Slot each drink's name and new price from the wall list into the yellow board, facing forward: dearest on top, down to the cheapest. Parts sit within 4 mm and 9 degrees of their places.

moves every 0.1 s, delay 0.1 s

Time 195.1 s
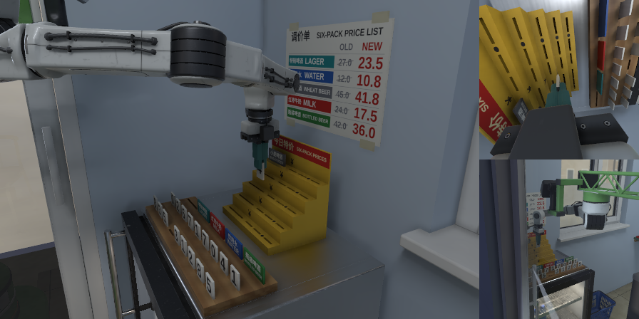C518 R513578474502600501410502456004e477503399

R547487514
R538491511
R527496508
R515501505
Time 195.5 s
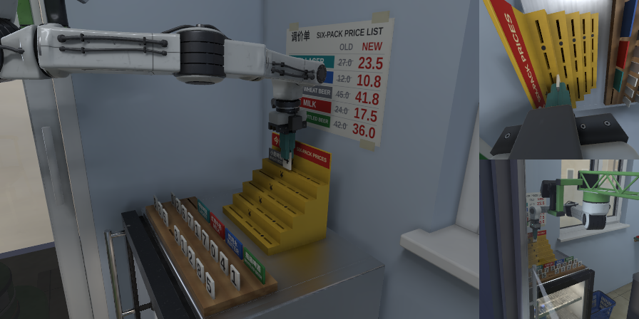C518 R531573479503600502410503456004e477503415

R507504502
hold
R500501500
hold
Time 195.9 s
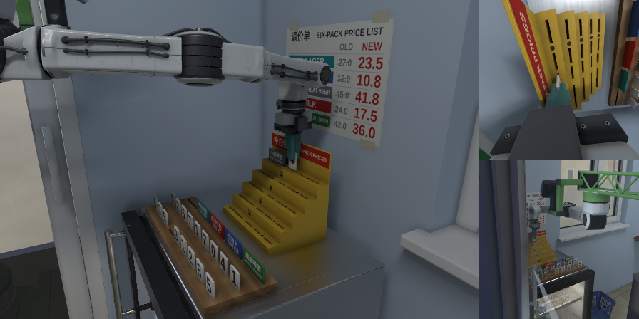C518 R534574480503600501410504456004e476505420

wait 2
R500500500
R500502500
R500504500499500500500
R500505500
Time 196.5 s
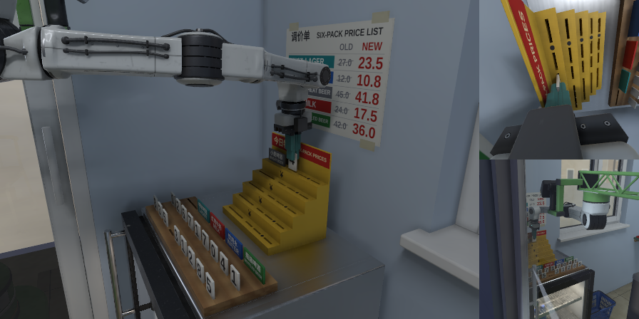C518 R534575480503600501410504456004e476505420

R499505500
R499505500
R500505500
R500506500
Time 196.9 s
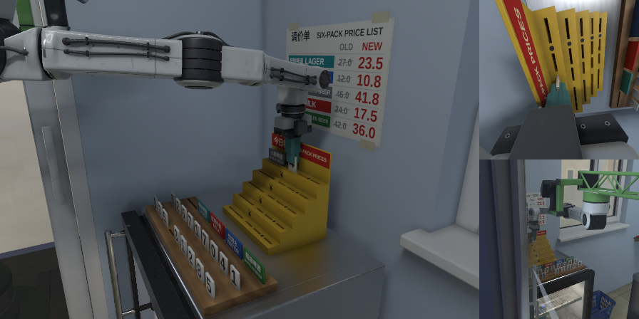C518 R534578480503600501410503456004e476506421

R499506500
R499504500
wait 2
R500501499500500500514
R500501499500500500506
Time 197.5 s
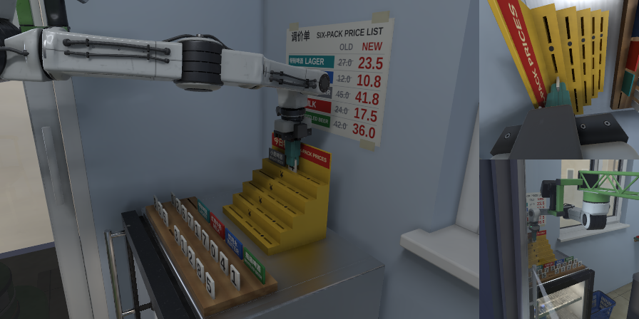C518 R534579480503600501410504456004e476507421

hold
hold
hold
hold
hold
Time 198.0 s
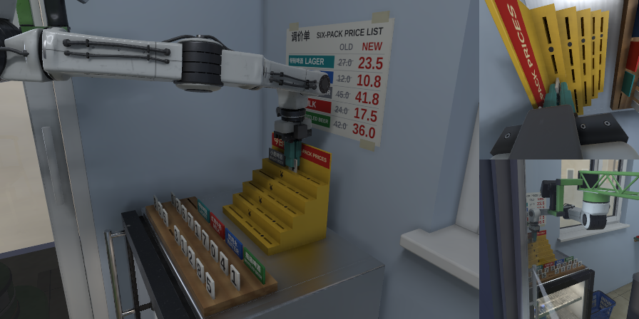C518 R534580480503600501410503456010e476508421

hold
R499487500
R498477498
R494480488
R488492475
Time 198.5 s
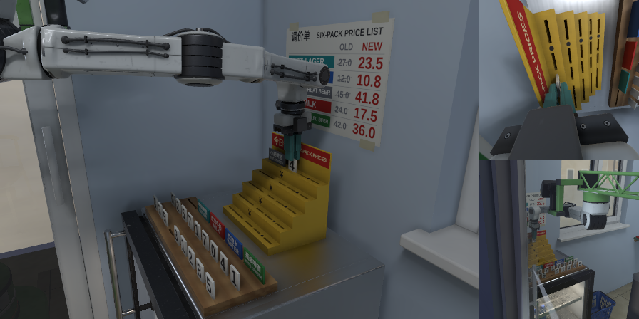C518 R534574480504600501410504456010e477505420

R482503462
R477510455500500500511
R476516451500500501500
R475518451
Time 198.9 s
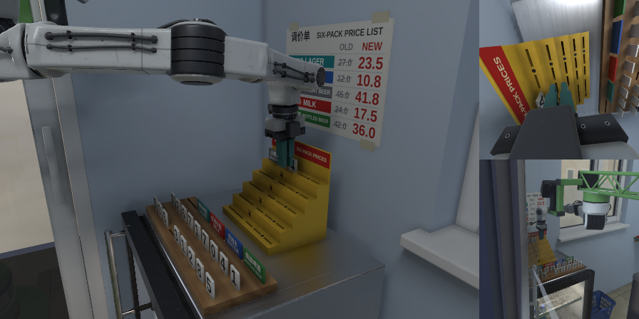C518 R526576463504600501410504456010e478502399

R475519451
R476520452500500501500
R476520452499500502500
R476520452
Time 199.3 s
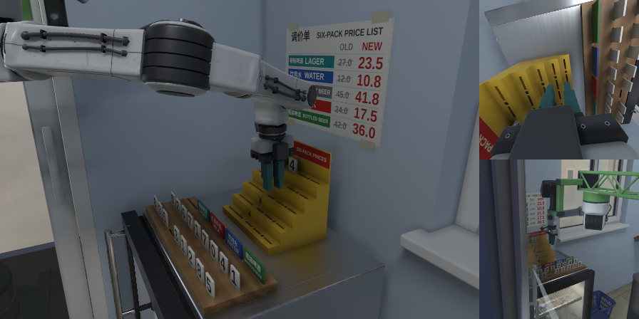C518 R515584443503600501410503456021e473504377

R475520452500500502500
R476520452
R476520453
R476520453499500501500
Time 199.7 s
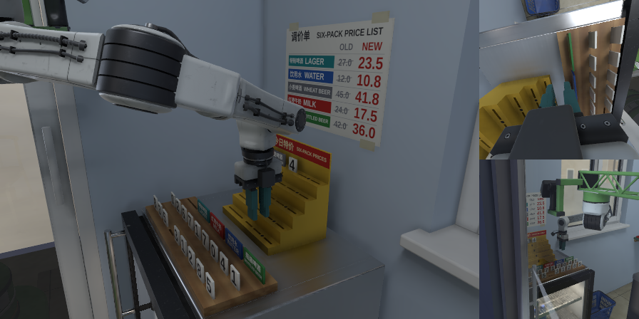C518 R506592425501600501410501456021e464506358

R476520454
R478520457
R483518466
R488514476
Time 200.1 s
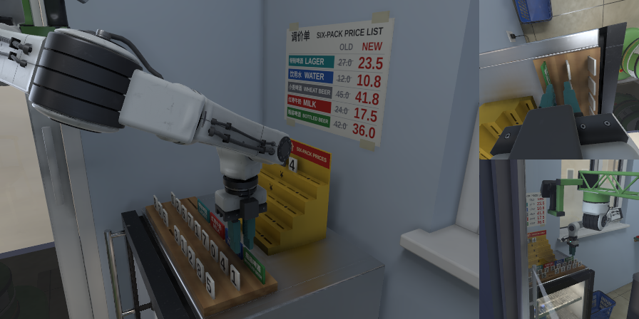C518 R494602404500600500410500456021e453509343

R494510487
R497508494
hold
R500501500
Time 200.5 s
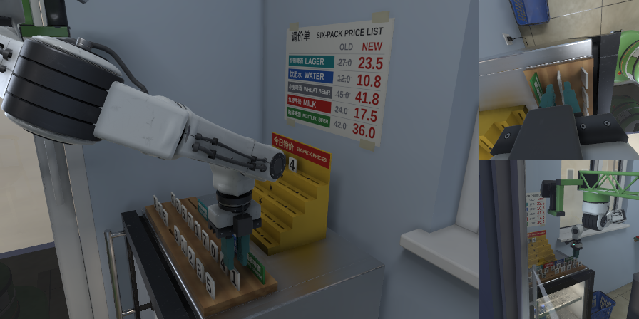C518 R492606399500600500410500456021e449511339

hold
hold
hold
R499512500e499511501
R499523500500500500479
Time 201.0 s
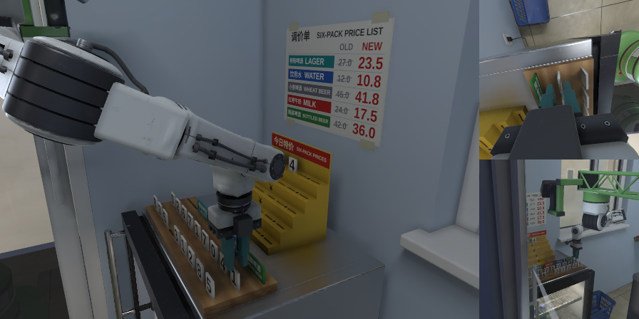C518 R492606399500600500410500456021e449511339

R499520500
R500509500
hold
hold
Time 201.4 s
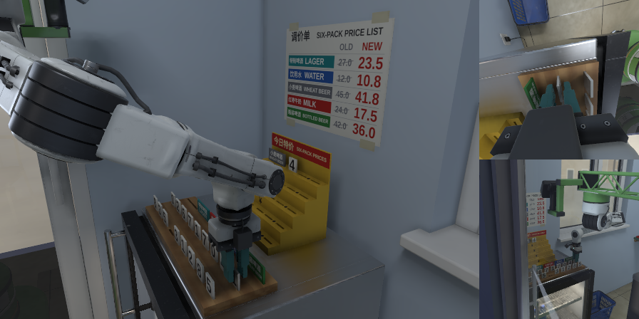C518 R492613399500600500410500456021e449516340

hold
hold
hold
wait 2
R500491500
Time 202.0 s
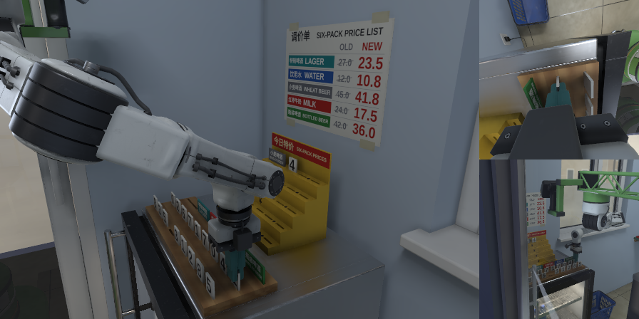C518 R492614399500600500410500456004e449516340

R501481501
R505472508
R510467517
R517466527
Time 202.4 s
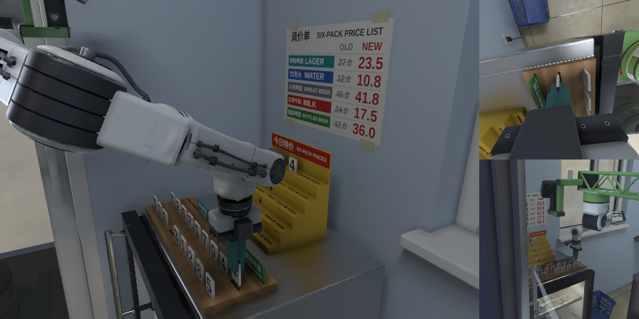C518 R493607400500600500410500456004e450512340

R523469535
R526473540
R527476542501500499500
R527478542
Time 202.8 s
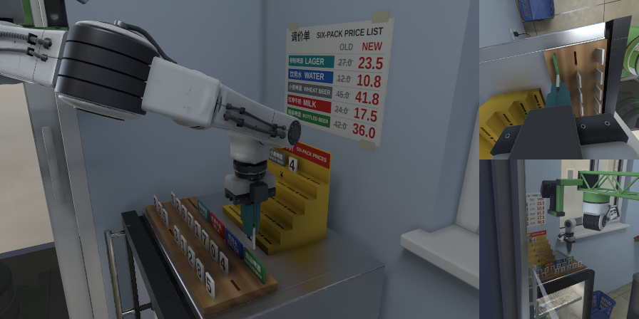C518 R500595412500600500410500456004e459506350

R527480543
R528481543500500499500
R528482544500500498500
R528482543
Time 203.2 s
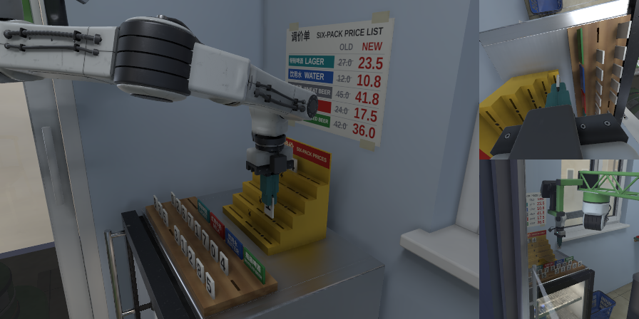C518 R512586430501600501410501456004e469503366

R528482543501500499500
R529482543501500499500
R528483543
R527484542
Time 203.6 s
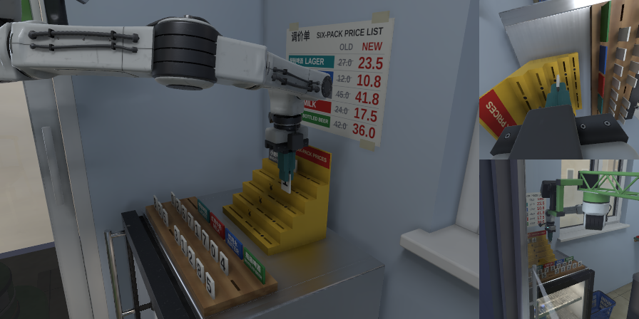C518 R525578448502600501410502456004e476502386

R525486540
R520490532
R514495522
R509500511
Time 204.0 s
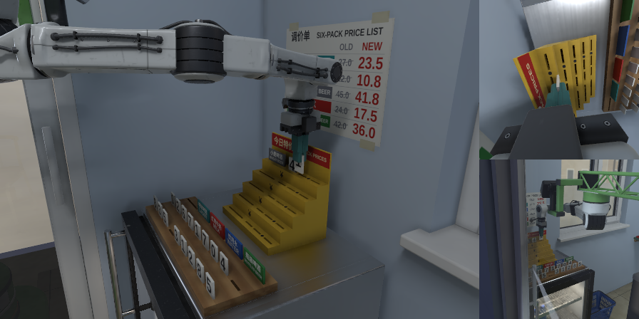C518 R537571467502600501410503456004e478502408

R504504504500500499500
hold
R500501500
hold
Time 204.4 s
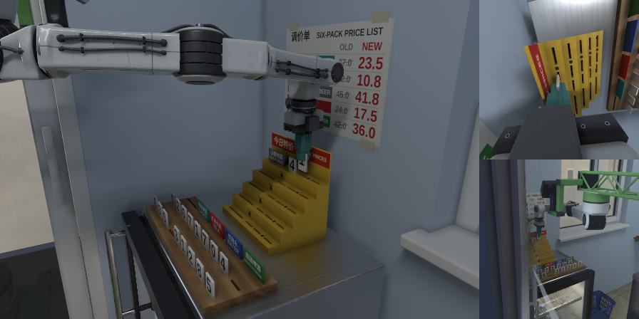C518 R539572470503600501410503456004e477503414

hold
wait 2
R500501499
R500502499501500500500
R500504500
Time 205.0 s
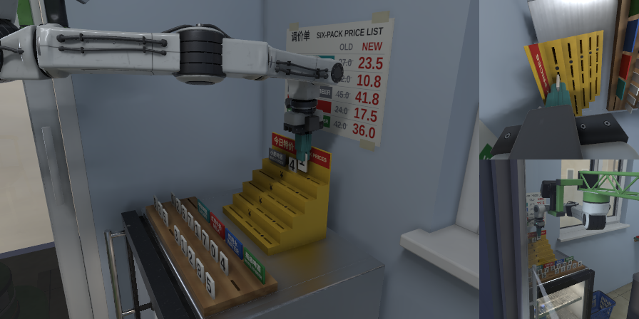C518 R539572470503600501410503456004e477503414

R499505500
R499506501
R500506500
R500506500
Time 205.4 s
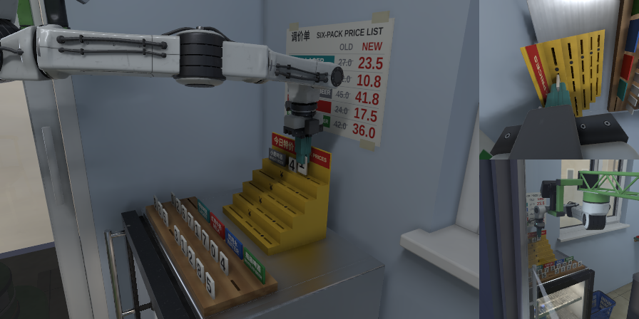C518 R539574470503600502410504456004e477505413

R500505499
R500505500
R500505500
R499505500
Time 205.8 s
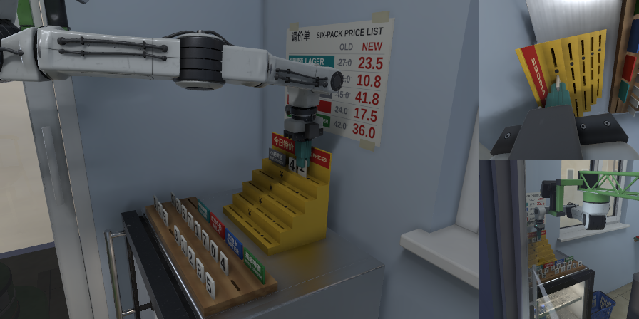C518 R539577470503600502410504456004e477506414

R499505500
R500505500
hold
hold
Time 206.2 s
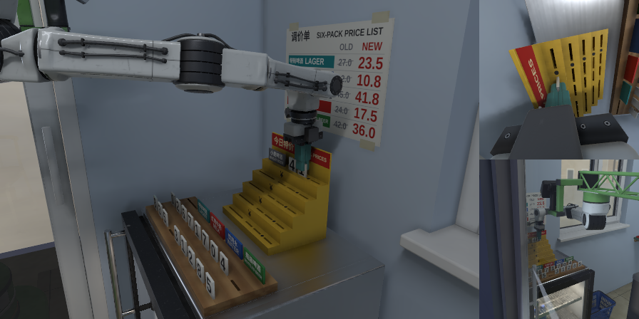C518 R539579470503600502410504456004e477507414

R500500500500500500515
R500500500500500500506
hold
hold
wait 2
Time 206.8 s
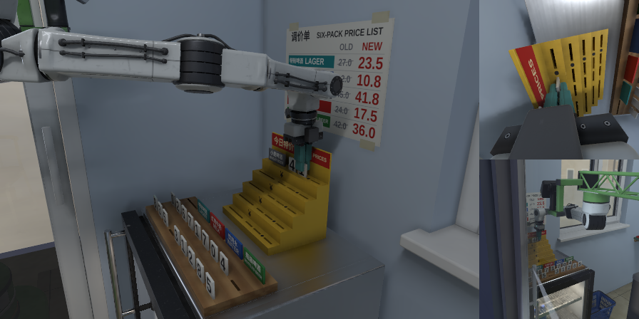C518 R540580470503600502410504456010e477507414

hold
hold
R499488500
R497478500
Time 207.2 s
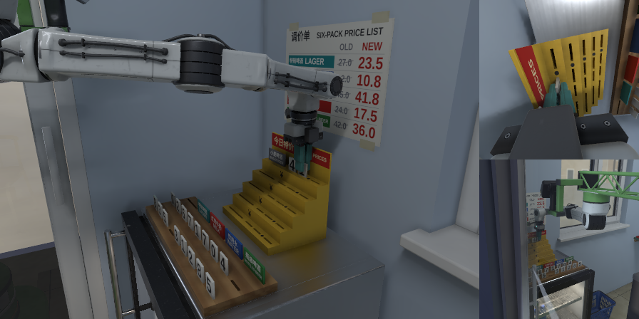C518 R540580470503600502410504456010e477507414

R487479502
R474489505
R460500508
R452507510500500501511
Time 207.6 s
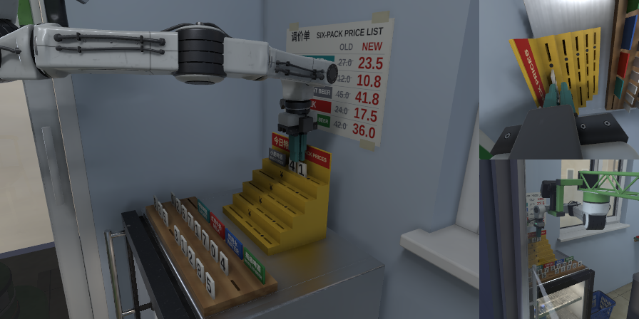C518 R534573471503600502410504456010e478502409

R448512511
R448514511
R448515511
R448516511
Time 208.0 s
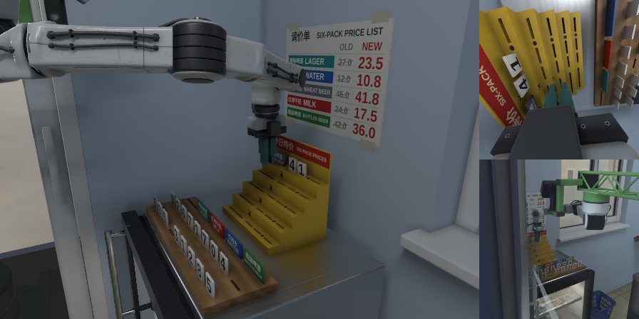C518 R513577476503600502410504456010e478501401

R448516511499500501500e500507502
R448516510499500502500e500508506
R448516510e500508509
R448515511e500507511
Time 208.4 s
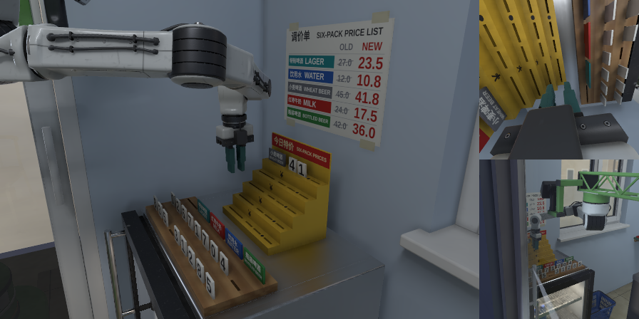C518 R494583480503600501410503457021e478504401

R448516511499500501500e499511515
R448515510e499509516
R448516510e498511521
R448517510e497513524
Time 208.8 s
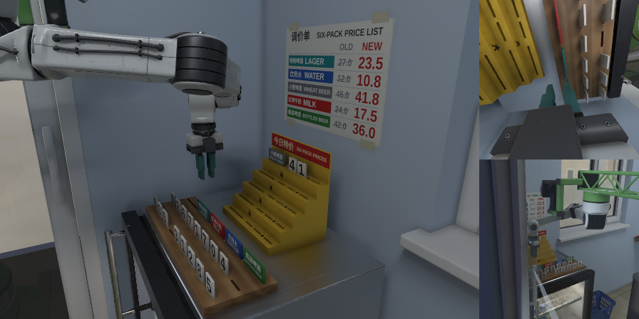C518 R469591485501600500410501457021e477507407

R449516511500500501500
R449516511
R450517510
R454516509
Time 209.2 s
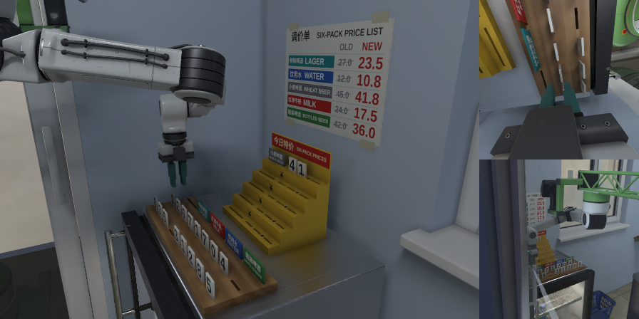C518 R447598490500600500410501457021e476513418

R464514507
R476511505
R487509502
R495507501
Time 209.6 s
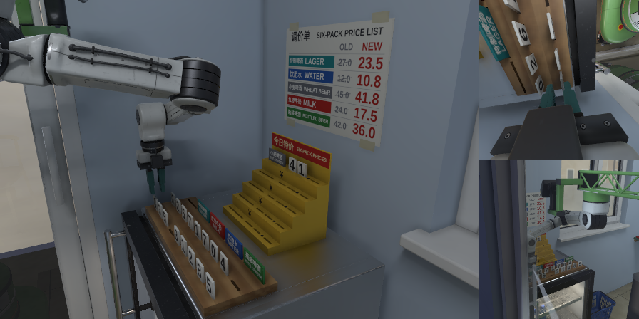C518 R432604493500600500410500457021e473518428

R499504500
hold
hold
hold
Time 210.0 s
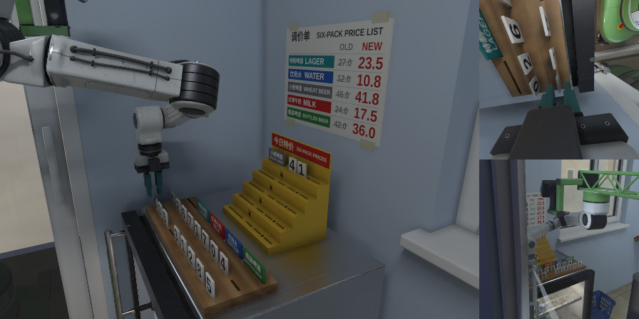C518 R430606494500600500410500457021e472519429

R500512500
R500522501499500500479
R500519501
R500509500
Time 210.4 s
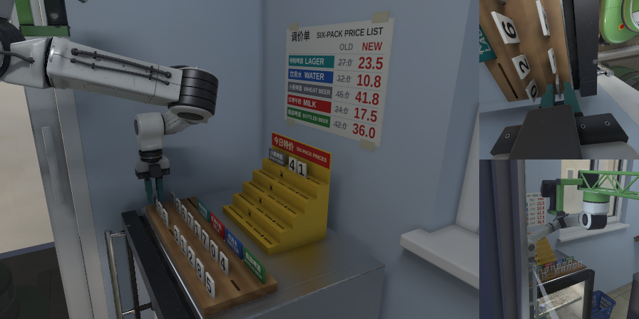C518 R430612494500600499410500456021e472522429

hold
hold
hold
hold
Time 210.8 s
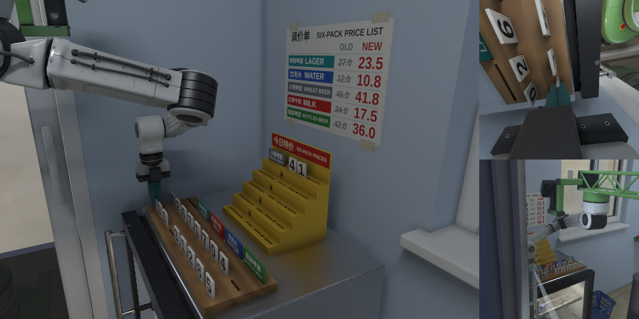C518 R431614494500600500410500456004e471524430

hold
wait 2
R499491500
R500480500
R504468499
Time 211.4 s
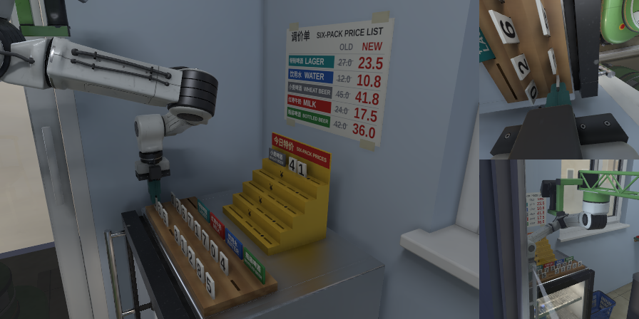C518 R431611494500600500410500456004e471523430

R511460497
R522457493
R533458490
R542465487500500500500
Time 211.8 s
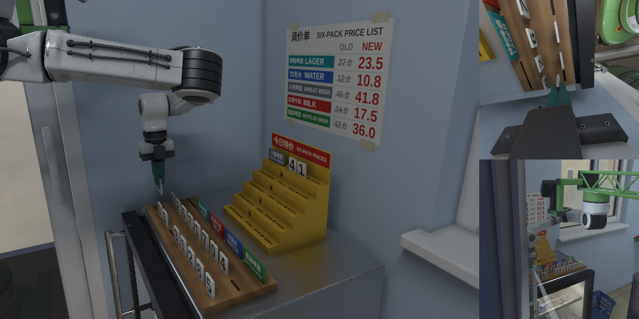C518 R435597492500600500410500456004e475513425

R547473486
R550479485e505487463
R552481484
R553482484500500499500
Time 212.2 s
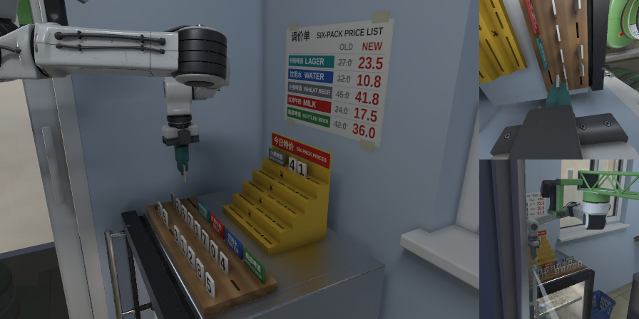C518 R457584485500600500410500456004e478504410

R553483484
R552484484501500499500
R553483484
R553483484
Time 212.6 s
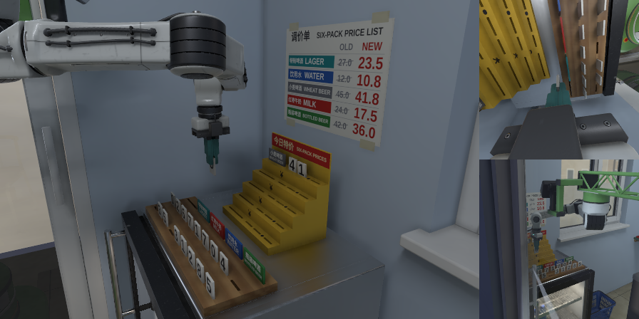C518 R477577479501600500410501456004e478499399

R552483484500500499500
R552483484
R553483484
R553483484500500499500
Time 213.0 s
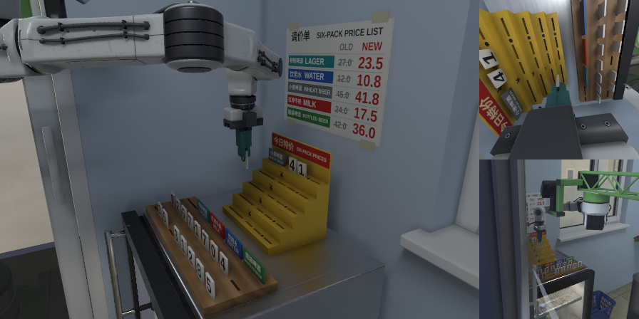C518 R499570472502600501410502456004e477496394

R552483483
R552483484
R552484484500500499500
R551489485
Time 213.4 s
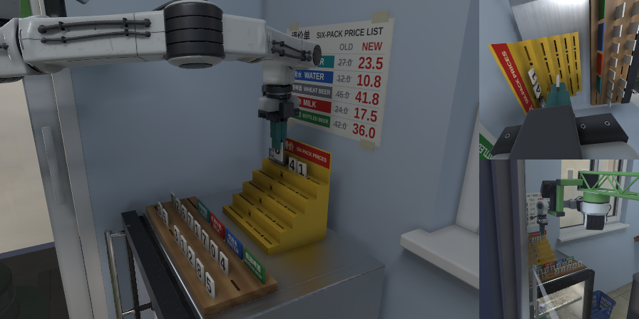C518 R525562464502600501410502456004e477495395

R547496485
R538514488
R527529492
R515533496
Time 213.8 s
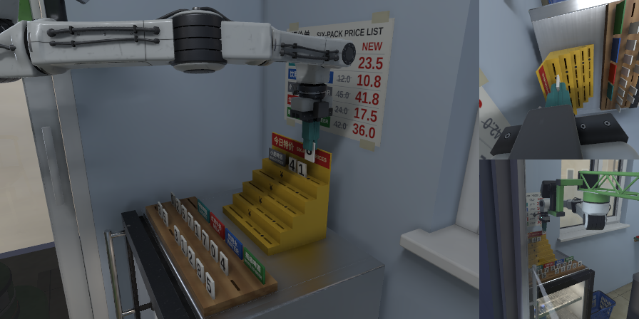C518 R543563458502600501410502456004e478497404

R507528499
R502520500500500499500
R500512500
R499506500
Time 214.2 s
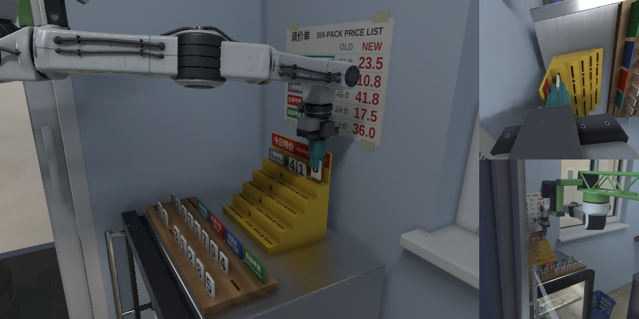C518 R546574457503600501410503456004e478505409

hold
hold
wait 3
R499501500501500500500
R499503500
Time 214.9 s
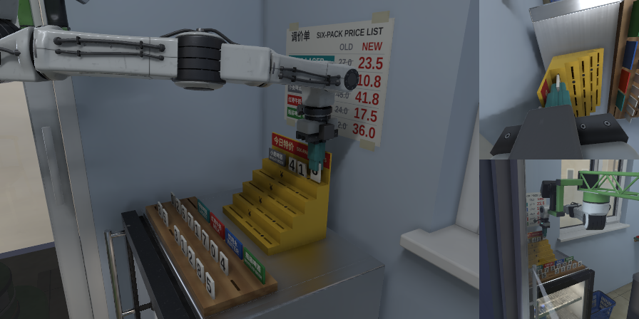C518 R546575457503600501410503456004e478505409

R500505500
R500505500
R499506500
R499506500
